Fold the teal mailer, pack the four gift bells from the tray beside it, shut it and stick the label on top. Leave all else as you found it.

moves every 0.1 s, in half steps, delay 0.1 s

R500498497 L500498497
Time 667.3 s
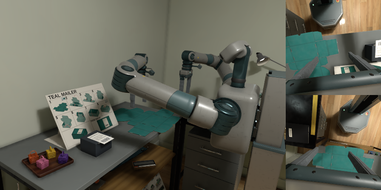C516 R580601618500600500451500413128e652548661 L502605563500600500451500413128e487549480

B501500494
B504500479
R501498499 B507499462
B508498452
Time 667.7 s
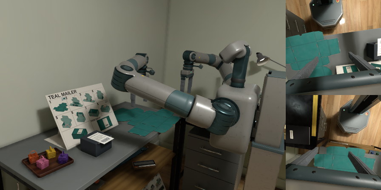C516 R583601620500600500447500415128e655548661 L503605568500600500447500415128e486549484

B508498453
B506499464
B503500483
hold
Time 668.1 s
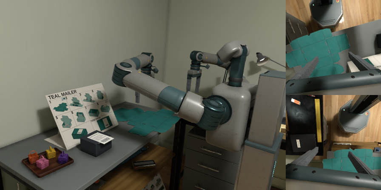C516 R597601628500600499437499422128e673548659 L511605586500600499437499422128e483549505

L498498493
hold
hold
hold
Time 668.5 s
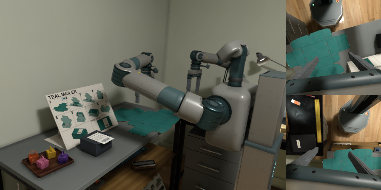C516 R596601627500600500438500422128e674548659 L510605585500600500438500422128e483549506

hold
hold
R507496501503502497460 L507502487503498503460
R517496508507504493460 L518508478506496508460
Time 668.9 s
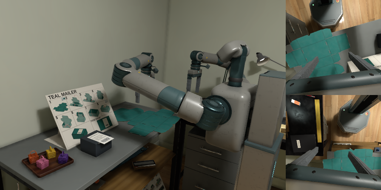C516 R596601628500600500438500422128e674548659 L510605586500600500438500422128e483549506

R532492519516508485460 L533518459512492517460
R546490527523512478460 L546524442518488525460
R559486533530516471460e483468492 L556532426521484530460
R566486537533518468460e487452485 L562536419522482532460
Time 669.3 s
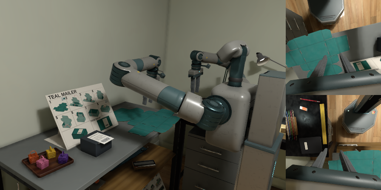C516 R602600632509599509434513426043e673546658 L516608578488599507442499418043e482548501

R565484539533518468460e488444481 L564536420522482532460
R559486536530518471486e489444479 L558532426521484530486
R546490527522514477500e491458483 L546526442515488522500
R532492519515510484500e493470488 L530518459510492515500
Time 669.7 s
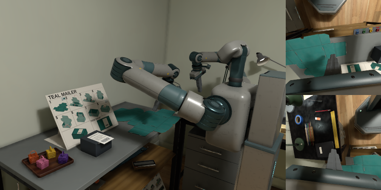C516 R613598639529592525431539438000e672538655 L527615565467593518451500413000e483543499

R517494508508504491500e496484493 L516508477
hold
hold
hold
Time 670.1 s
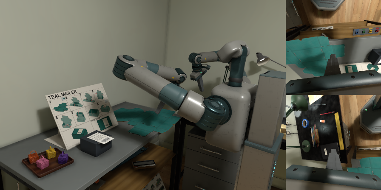C516 R616597641535589529432545442000e671534653 L530616562463591520453500412000e485540503

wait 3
R500498494 L501498496
hold
hold
R501496496
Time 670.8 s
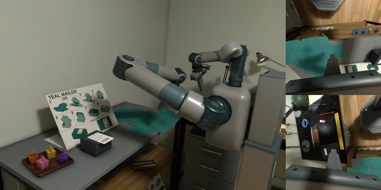C516 R616597640535589529432545442000e671534653 L530616562463591520453500412000e485540503

hold
hold
R491508497497498500500 L500504497
R479522499492496500500 L500510497
R459544503482492499500 L498520496
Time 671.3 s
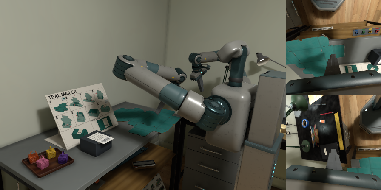C516 R615598640534590528432545442000e671534653 L530617561463591520453500412000e485540503

R441564505472488498500 L498530496
R427580505463484498500e441536525 L500544494
R419588504460482498500 L500556494
R417592504460482498500 L498566493
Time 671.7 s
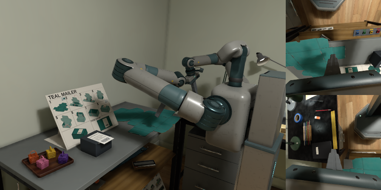C516 R605610641535593514438534430000e664539657 L530623561463591520453500412000e484544504

R415594506460482498500 L498570493
R415594506459482500500e417556521 L497572494e493554516
R415594506459482500500 L498572496
R421596503463484501500 L501566499
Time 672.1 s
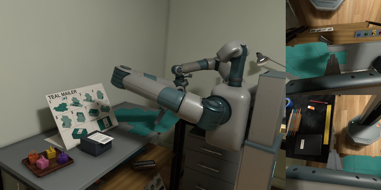C516 R590626643536593494446516417000e650547661 L529635561463591520453500412000e483553507

R431596501469486501500 L503558500
R453584497480490501500 L503542500
R474568495490494502500e462538503 L503528500
R491548495 L503520500
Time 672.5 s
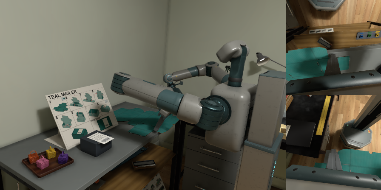C516 R579643643538590481453501412000e636559663 L529645561463591520453500412000e482561510

R497534492 L504518501
R498522490 L503514503
R494514489 L504508507
R494504486 L506504511
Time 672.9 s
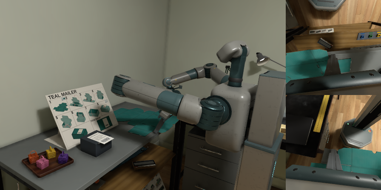C516 R578649642538591481454500411000e634562663 L530648562463591520453500412000e482565512

R491504480 L509502514
R489504476 L509502514
R488504475 L506502511
R491504478 L504500507
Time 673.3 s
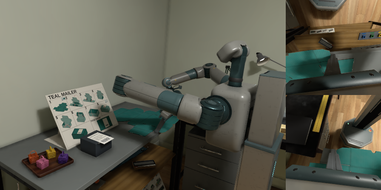C516 R577649641538591482454502411000e633562663 L532649565463591520453500412000e483565515

hold
hold
hold
hold
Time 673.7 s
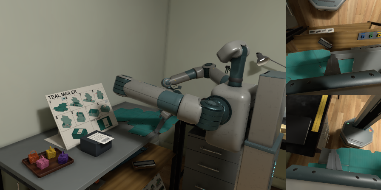C516 R577649640538591482454502411000e631562662 L531649564462591518454498411000e484565515

R495498487 L504494507504500498500
R495492487 L503490506
R493486488 L503484506
R493480488 L504482507
R493484493 L506486511
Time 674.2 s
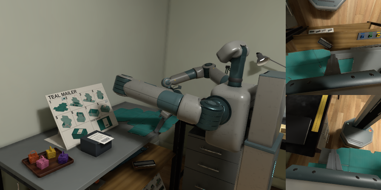C516 R577648640538591482454502411000e632562662 L531648564462591518454498411000e484564515

R494490500 L506492520
R496496513 L507496528
R498498523 L505496538
R499498527 L506498541
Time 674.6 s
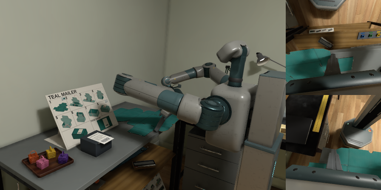C516 R576646641538591482454502411000e632561662 L531647566462591518454498411000e485563516

R499498527e500500500 L507498542
R499498521 L507498537
R498496514 L507496528
L505496518
